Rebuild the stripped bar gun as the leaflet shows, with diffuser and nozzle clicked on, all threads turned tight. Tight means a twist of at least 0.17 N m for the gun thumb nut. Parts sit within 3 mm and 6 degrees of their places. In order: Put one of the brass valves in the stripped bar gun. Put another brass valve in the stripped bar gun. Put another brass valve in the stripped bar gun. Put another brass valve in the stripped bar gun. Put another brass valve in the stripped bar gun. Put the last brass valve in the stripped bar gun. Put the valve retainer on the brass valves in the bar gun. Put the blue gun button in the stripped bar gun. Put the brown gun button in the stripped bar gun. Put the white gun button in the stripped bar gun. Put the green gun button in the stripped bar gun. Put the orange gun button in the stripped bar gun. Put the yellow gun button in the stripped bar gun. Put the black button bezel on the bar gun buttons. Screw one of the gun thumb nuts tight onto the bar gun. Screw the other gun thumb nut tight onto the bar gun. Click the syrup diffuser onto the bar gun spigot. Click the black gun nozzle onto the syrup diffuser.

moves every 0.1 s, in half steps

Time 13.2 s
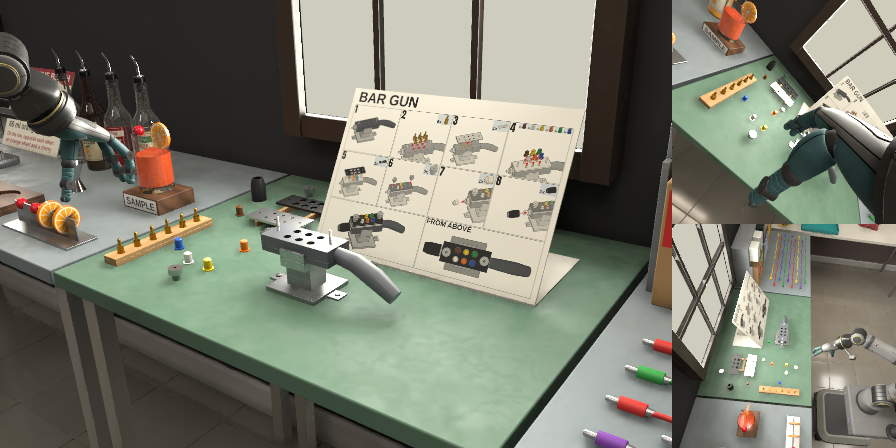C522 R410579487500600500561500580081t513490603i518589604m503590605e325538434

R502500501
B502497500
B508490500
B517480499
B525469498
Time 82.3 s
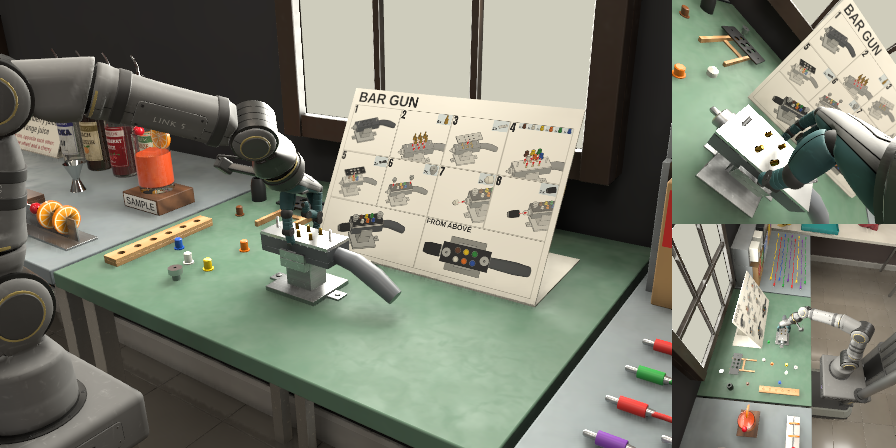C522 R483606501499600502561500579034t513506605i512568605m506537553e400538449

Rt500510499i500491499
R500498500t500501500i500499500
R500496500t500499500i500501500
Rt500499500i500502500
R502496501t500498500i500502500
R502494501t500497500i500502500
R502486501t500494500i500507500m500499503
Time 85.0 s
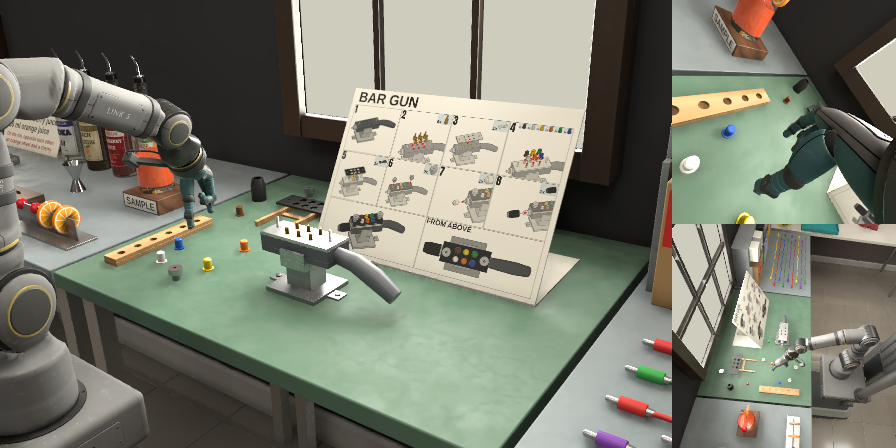C522 R435611537498600499527502596044t513500605i512577605m506536562e393538449

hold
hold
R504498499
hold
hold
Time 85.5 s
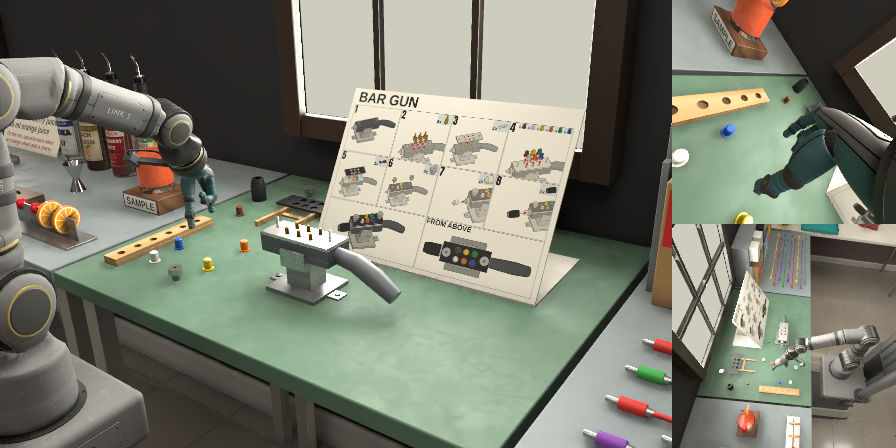C522 R435611537498600499527502596044t513500605i512577605m506536562e393538449

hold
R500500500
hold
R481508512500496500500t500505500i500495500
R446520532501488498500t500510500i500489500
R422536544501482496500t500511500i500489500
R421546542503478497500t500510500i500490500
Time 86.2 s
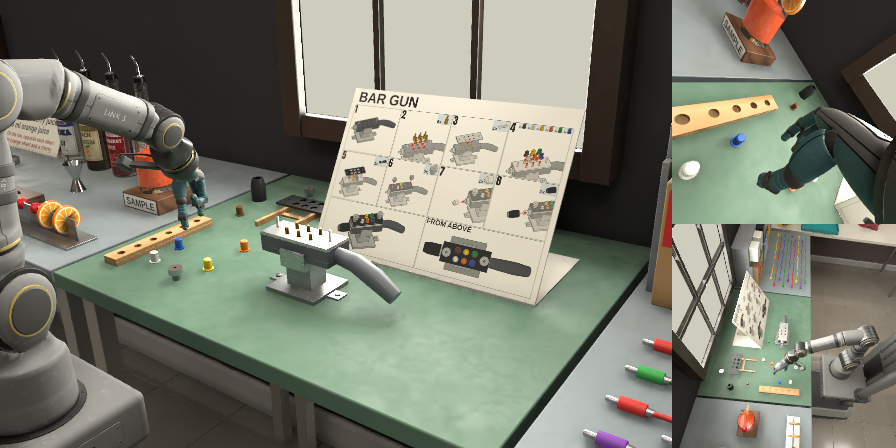C522 R428613541499600499522501597032t513508605i512568605m506536562e393538450

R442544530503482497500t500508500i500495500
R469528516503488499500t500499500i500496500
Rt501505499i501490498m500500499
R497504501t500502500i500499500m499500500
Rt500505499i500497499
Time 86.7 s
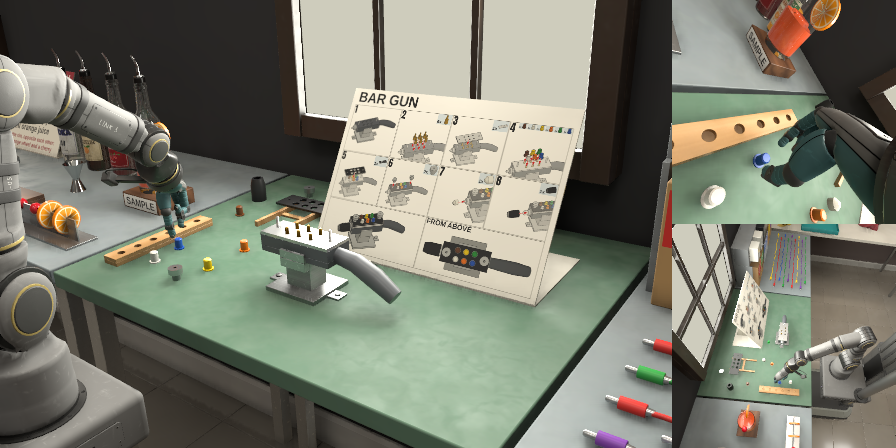C522 R421619545501600500514500599020t513515604i513558605m506536562e394538453

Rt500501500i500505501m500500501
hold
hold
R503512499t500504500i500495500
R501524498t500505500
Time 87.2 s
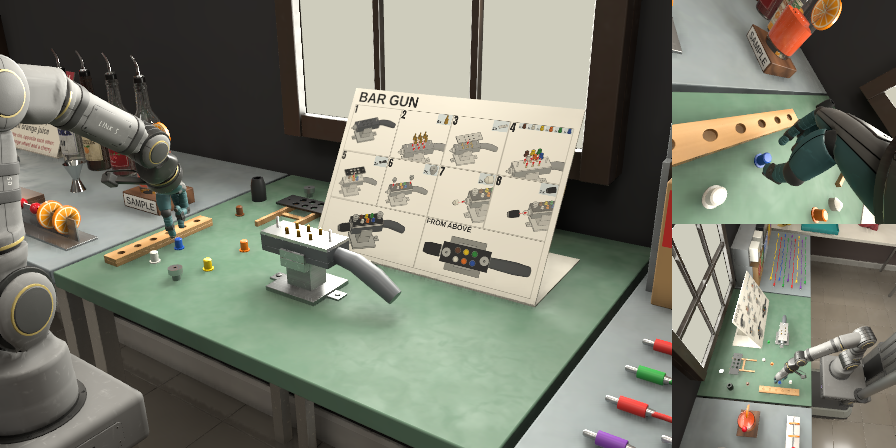C522 R421620545500600500514500599017t513519604i513560606m505536562e394538453

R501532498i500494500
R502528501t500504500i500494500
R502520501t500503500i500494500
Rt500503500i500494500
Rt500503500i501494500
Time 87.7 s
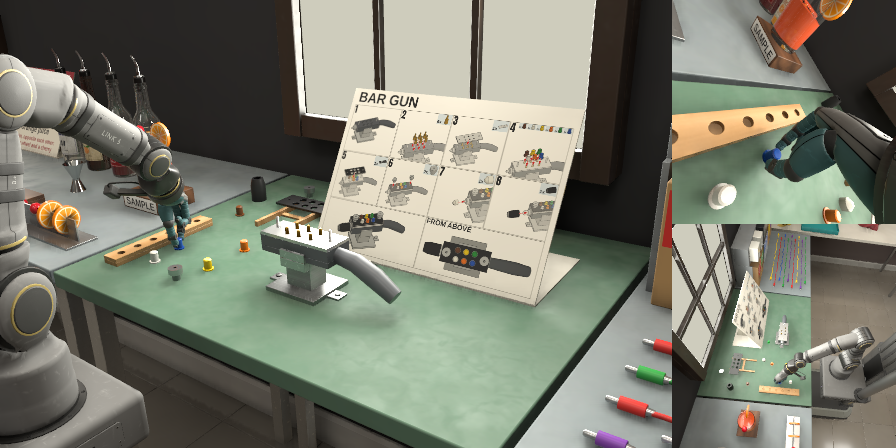C522 R421625545500600500514500599007t513524604i513551606m505536562e395539456

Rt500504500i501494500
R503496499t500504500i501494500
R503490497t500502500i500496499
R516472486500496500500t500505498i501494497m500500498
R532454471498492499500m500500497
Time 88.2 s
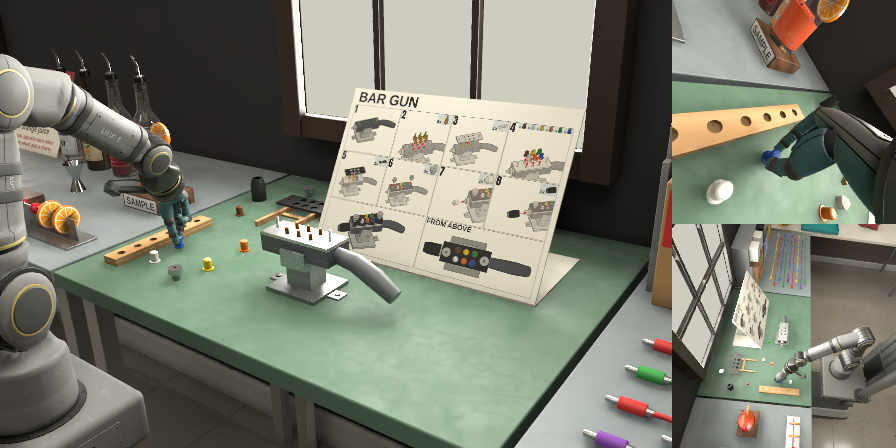C522 R422622544500600500513500599004t513525604i514547606m505536561e394538455

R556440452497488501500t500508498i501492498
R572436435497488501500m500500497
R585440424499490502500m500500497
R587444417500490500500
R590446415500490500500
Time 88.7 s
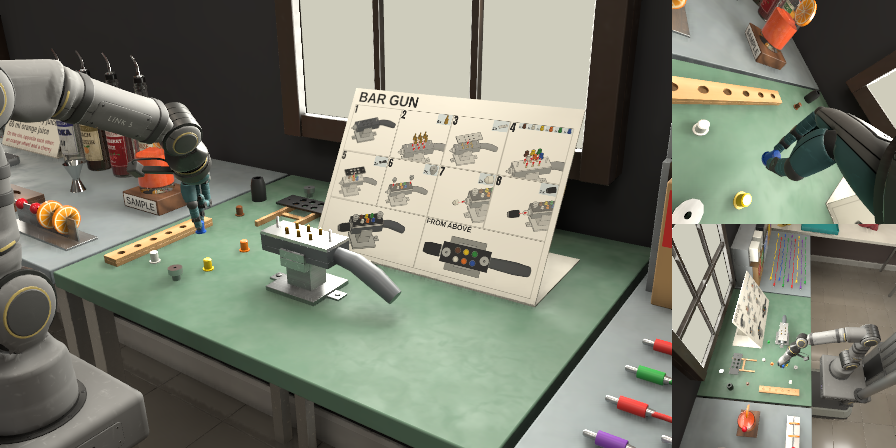C522 R437610530500600499505501600004t512525604i513547606m505536557e393537447

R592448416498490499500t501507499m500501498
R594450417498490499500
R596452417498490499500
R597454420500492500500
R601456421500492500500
